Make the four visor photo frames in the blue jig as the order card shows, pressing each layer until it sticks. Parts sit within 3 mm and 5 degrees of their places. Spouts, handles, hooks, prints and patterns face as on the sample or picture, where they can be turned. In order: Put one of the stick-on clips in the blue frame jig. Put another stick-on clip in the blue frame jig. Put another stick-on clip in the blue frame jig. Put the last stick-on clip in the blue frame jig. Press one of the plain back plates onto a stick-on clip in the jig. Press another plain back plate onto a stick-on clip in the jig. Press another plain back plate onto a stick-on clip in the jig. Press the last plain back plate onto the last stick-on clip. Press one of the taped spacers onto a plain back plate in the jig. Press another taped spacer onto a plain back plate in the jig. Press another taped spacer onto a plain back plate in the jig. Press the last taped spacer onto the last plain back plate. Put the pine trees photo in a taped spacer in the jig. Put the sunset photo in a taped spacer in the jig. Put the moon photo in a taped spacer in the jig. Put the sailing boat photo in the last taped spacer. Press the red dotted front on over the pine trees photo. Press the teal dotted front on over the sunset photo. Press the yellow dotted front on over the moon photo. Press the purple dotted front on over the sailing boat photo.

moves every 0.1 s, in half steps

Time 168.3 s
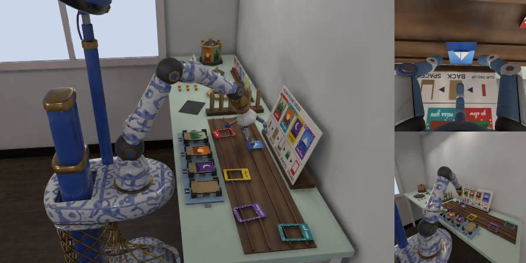C532 R563705581542590507531479593075t500454646i540523646m461523646e471612534

R504514499
hold
hold
hold
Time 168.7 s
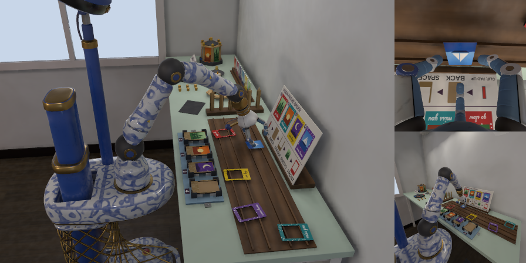C532 R564706581543590507531478593075t500454646i540523646m461523646e473613535

R499504496
R502510498
R504518497
R506524499
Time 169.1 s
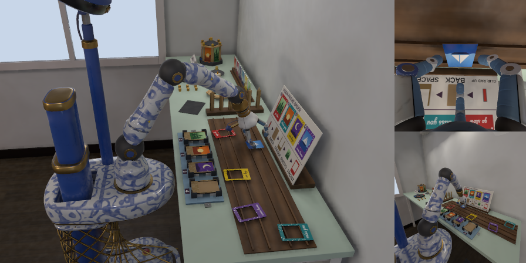C532 R565709581543590507530478593075t500454646i540523646m461523646e474613535

R504522497
R501514496
hold
R497502496
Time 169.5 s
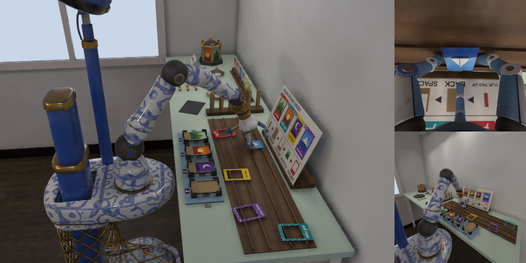C532 R565711581543590507531478593075t500454646i540523646m461523646e475615536

Rt500503500i498499500m502499500
Rt500508500i493496500m507496500
Rt500512500i490494500m510494500
Rt500512500i490494500m510494500
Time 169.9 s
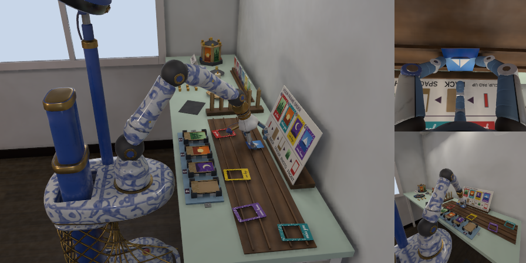C532 R565711581543590507530478593059t500463646i533520647m467519647e475615536

Rt500502500i497498500m503498500
Rt500504499i494496499m505497499
R499502496m504498499
hold
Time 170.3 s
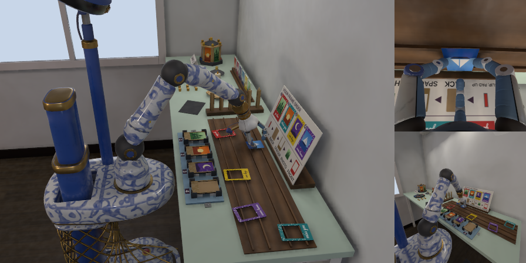C532 R565711581543590507531478593051t500466646i530519647m473515646e475615536

hold
R499492496
R497482495
R491466486
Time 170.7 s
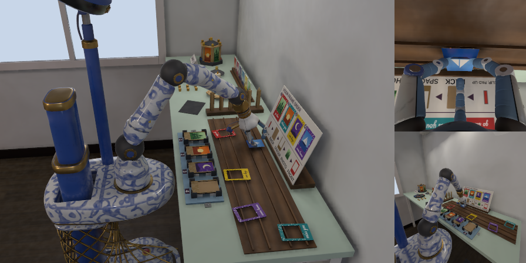C532 R565709581543590507530478593050t500466646i529519647m474515646e475614535

R483456475
R468462454500500502500
R453474432499500504500
R438488411499500504500
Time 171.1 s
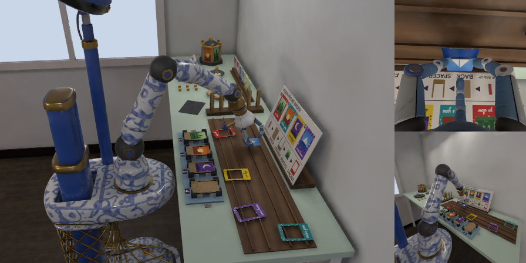C532 R558702570542591506531479593050t500466646i529519647m474515646e466609530

R427496397499502506500
R424500389499502506500
R423500385500502508500
R421502386500500508500
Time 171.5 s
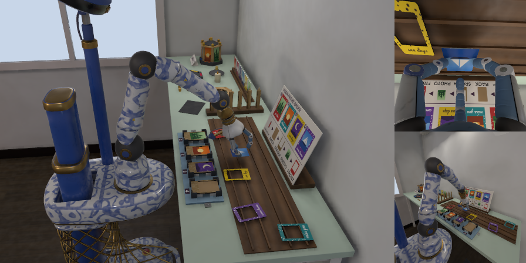C532 R542702548539592505533481593050t500466646i529519647m474515646e450603524

R421502386500500508500
R421502386500502508500
R421502386500502508500
R421502386500502508500
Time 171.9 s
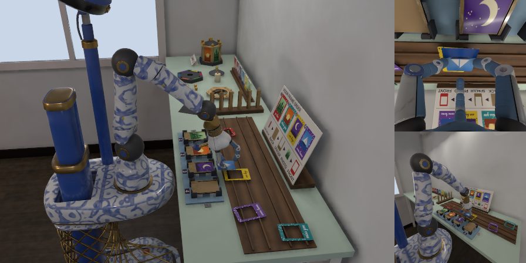C532 R527702526535594505534482592050t500466646i529519647m474515646e435601524

R424502389
R432504400499500506500
R442506416497500507500
R459512439
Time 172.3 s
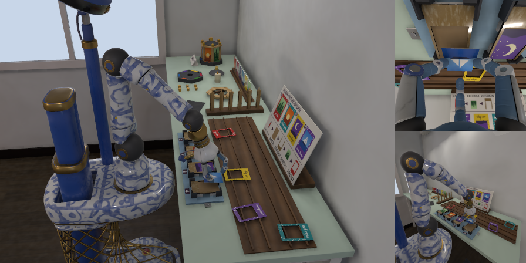C532 R514702508532595504535484592050t500466646i529519647m474515646e427601525

R473516461499502504500
R487514478
R496512489
hold
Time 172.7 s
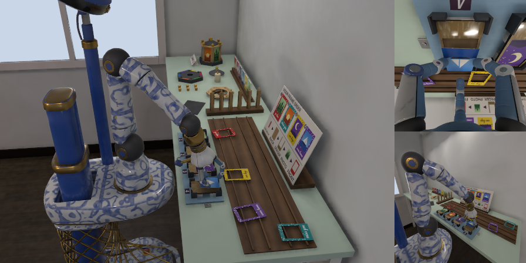C532 R512705504531595504536485592050t500466646i529519647m474515646e428601524

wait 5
R497504495
hold
hold
R499504496
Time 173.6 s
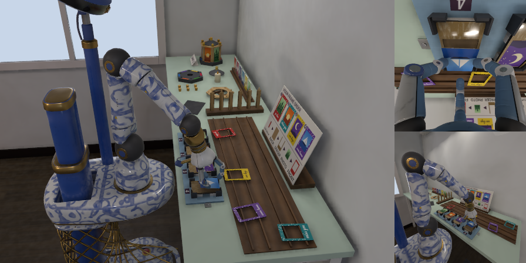C532 R512705504531595504536485592050t500466646i529519647m474515646e428601524

hold
R497504496500498502500
R495506497
R497510496498498502500
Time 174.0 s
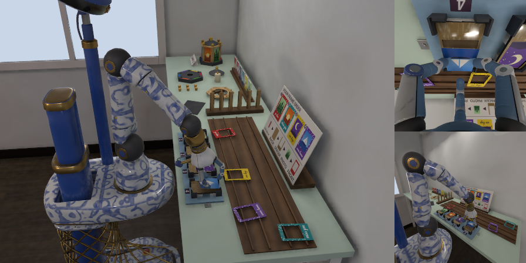C532 R511706505530595504535485592050t500466646i529519647m474515646e429601524

R497512496
R497514496
R497512496
R497510496
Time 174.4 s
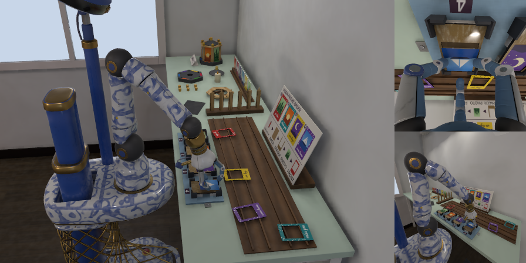C532 R511708505529596503535486593050t500466646i529519647m474515646e430601524

R497508495
R497508495t500502500i497496499m499500500
Rt500499500i501498499m496502500
Rt500495500i504500500m493504501
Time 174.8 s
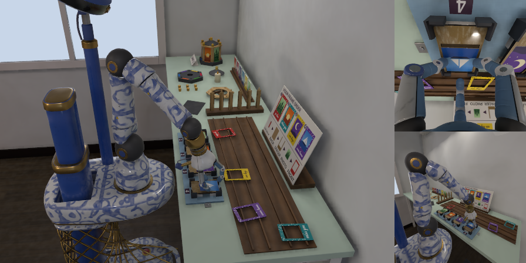C532 R511708505529596503535486593052t500465646i530518646m472516646e431601523

Rt500495500i506501500m492505501
Rt500495501i505502501
Rt500498500i503502500
hold
hold
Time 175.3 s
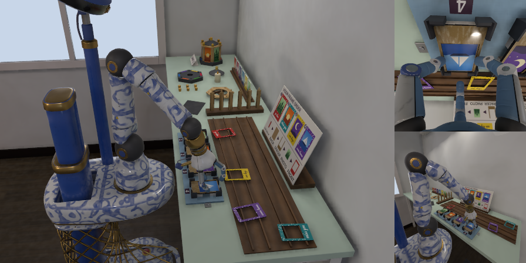C532 R511708505529596503535486593063t500460646i534520646m466520647e431601523

hold
R497496496
R498488498i502501501
R499478506i501500500
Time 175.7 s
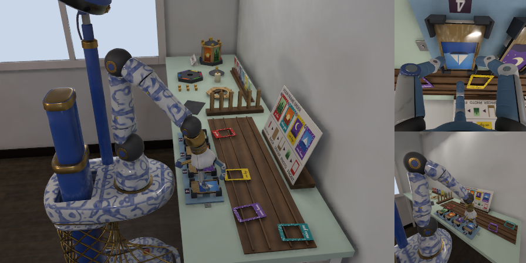C532 R511706505529596503535486593064t500460646i535521647m466520647e430601524

R502474520502498500500t500497500i503501500m497502500
R507482545t500491500i507504500m492504500
R512492569502496500500t500488500i509506500m490506500
R517500592500496500500
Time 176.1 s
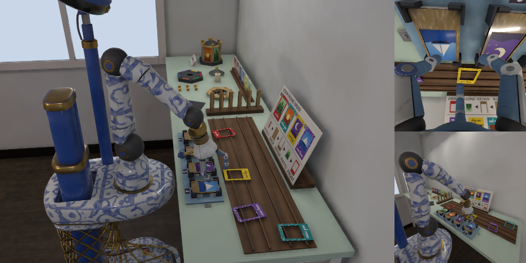C532 R514703517529596504533486593082t500451646i542524647m458524647e426601526

R521502608500496500500
R523502618502494498500i502501500
R521502620
R519500621502494500500
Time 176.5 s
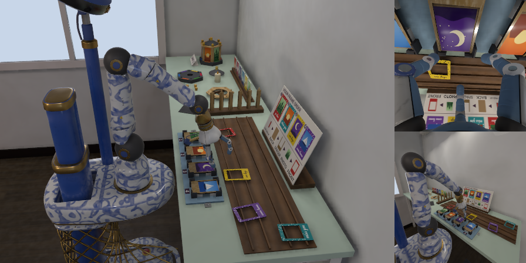C532 R519703542530595504531486594088t500448646i545526647m455526647e428601527

R521500620502494500500
R521500620504494497500
R523500620504494497500
R523500620504494497500
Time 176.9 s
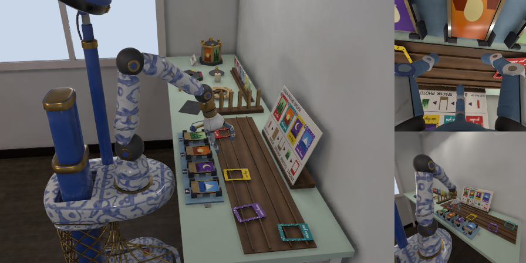C532 R524703568531595506527486595088t500448646i545526647m455526647e439601527

R524500622504494497500
R522500622502494498500
R523500618502494500500
R520502604502494500500
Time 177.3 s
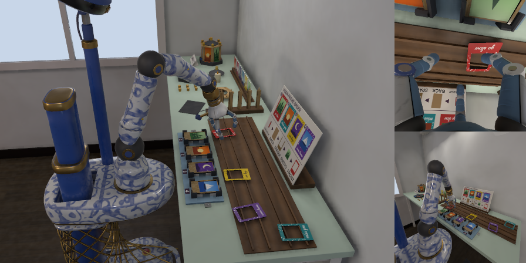C532 R529703594531595508523485596088t500448646i545526647m455526647e455605531

R516506585502496498500
R510512557
R507518533504498497500e556532533
R503516514
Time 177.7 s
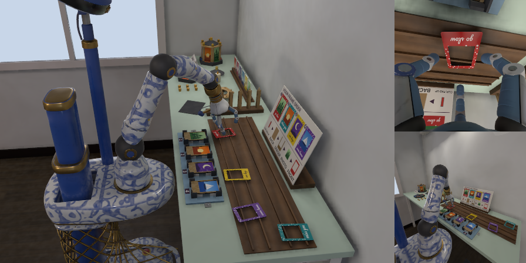C532 R531705606532594509521484596088t500448646i545526647m455526647e465609537

R500510500
R497504496
R497502495
hold
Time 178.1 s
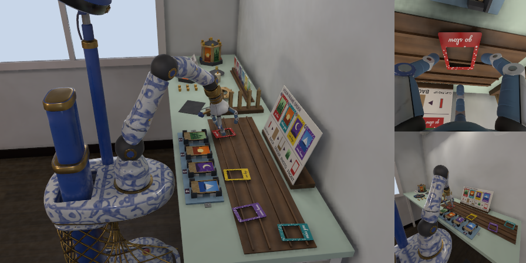C532 R531707606532594509521483596088t500448646i545526647m455526647e466610537

hold
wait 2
R499498496
R499496496
hold
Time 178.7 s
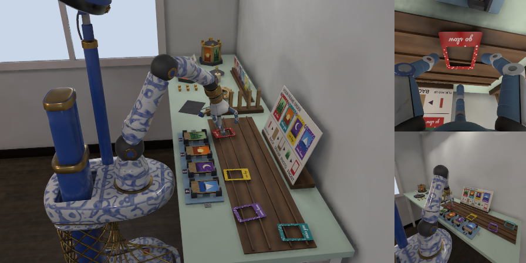C532 R531706606532594509521483596088t500448646i545526647m455526647e466610537

hold
hold
R497504496
R500510498
R504516499
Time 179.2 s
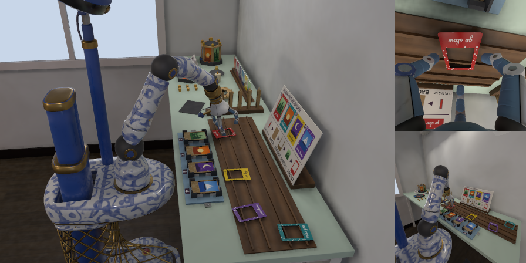C532 R532707606532594509521483596088t500448646i545526647m455526647e466610537

R506520499
R502518498
R497512496t500503500i498498500m502498500
R497506496500500500500t500509500i493496500m507496500
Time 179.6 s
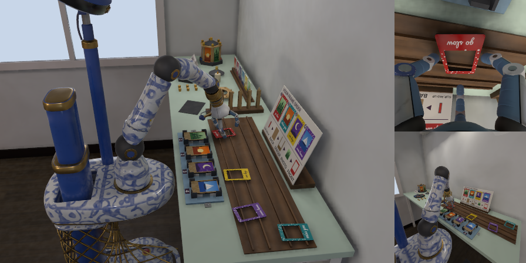C532 R532711606532594509521483596085t500449646i544525647m456525647e469611538

Rt500512500i490494500m510494500
Rt500508500i493496500m506496500
Ri495497499m505497499
Rt500507499i491494498m509495498
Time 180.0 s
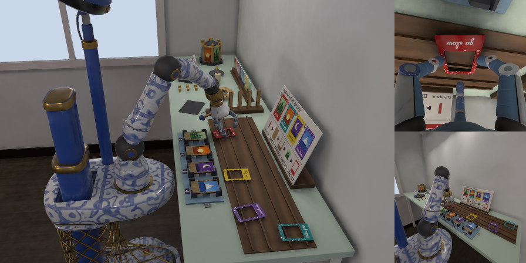C532 R533711607532594509521484596068t500458646i537522646m464520646e469611538

Ri491494498
hold
R497492496
R495482497
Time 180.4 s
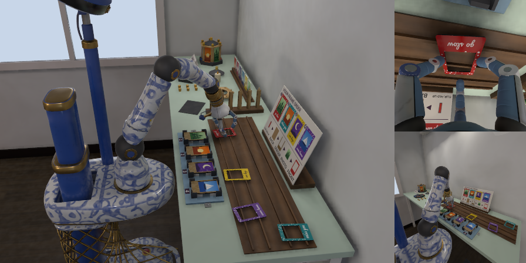C532 R532710607532594509521484596061t500458647i534523646m472516645e469611538

R486466493
R473458489500502500500
R451462482500504500500
R427476474500508500500
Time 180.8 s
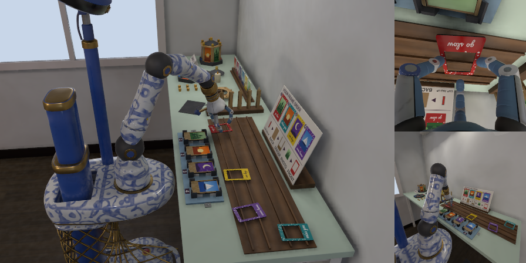C532 R525703604533594508523484596061t500458647i534523646m472516645e461608536

R403488467500510500500
R392496463500512500500
R398500464498510502500
R411502468498508502500
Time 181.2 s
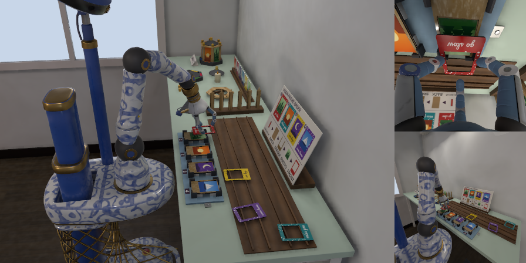C532 R505702598534594505530484594061t500458647i534523646m472516645e443602532

R438506476498506502500
R460510484500504502500
R480512492
R491508494
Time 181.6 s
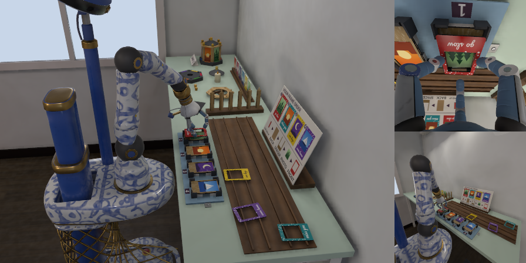C532 R498704596533594505533484593061t500458647i534523646m472516645e436601531

R497504495
hold
hold
hold
R495502495498498500500
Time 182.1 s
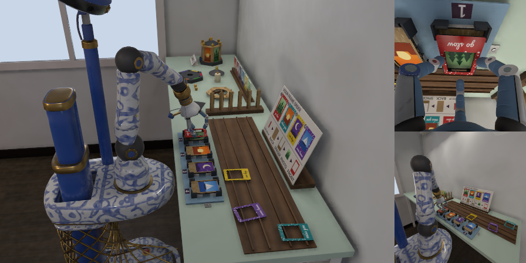C532 R498705596533594505533484593061t500458647i534523646m472516645e437601531

R493506495496498501500
R493510497
R497510496
R497510495
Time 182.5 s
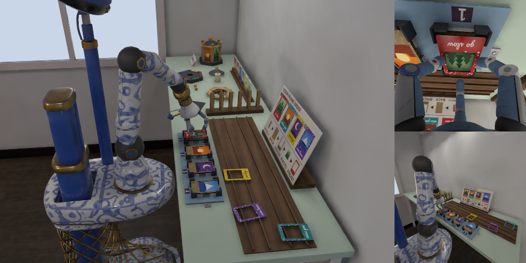C532 R498706596533594503532486594061t500458647i534523646m472516645e439602532

R497508495
R497508495
R499510494
R499510494
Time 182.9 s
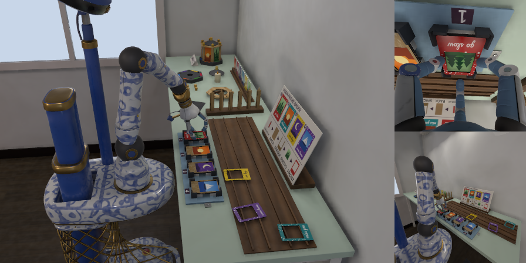C532 R497708596533594503532486594061t500459646i534524646m472516645e440602532

R499510494
R499510496
hold
hold
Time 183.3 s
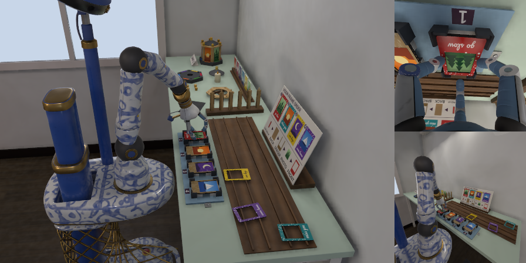C532 R497708596533594503532486594061t500459646i533525645m472516645e440602533

R499502494t500505499i495493499m499501500
R499496494t500501500i500496500m494503501
Rt500496500i505499501m489506502
Rt500494501i507500501m488507502
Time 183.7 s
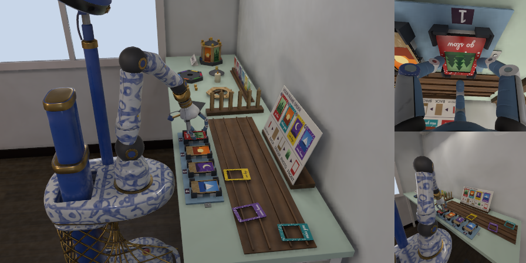C532 R498708596533594503532486594065t500458646i534524646m467519646e440602532

Rt500494500i508500501m492505501
Rt500495500i507500500
R497496496t500498500i505500500
R497490495t500500501
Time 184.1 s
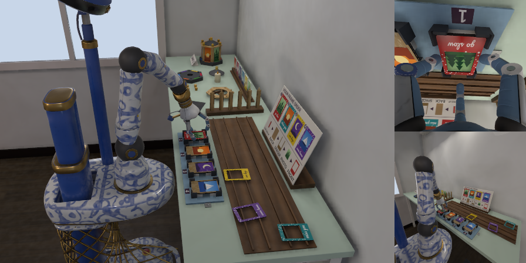C532 R498708596533594503532486594080t500452647i542524647m459523647e440602532

R498484492t500501500i499500500
R505476483
R512472471t500497500i501502500m497502500
R524480448t500495500i503502500m496502500
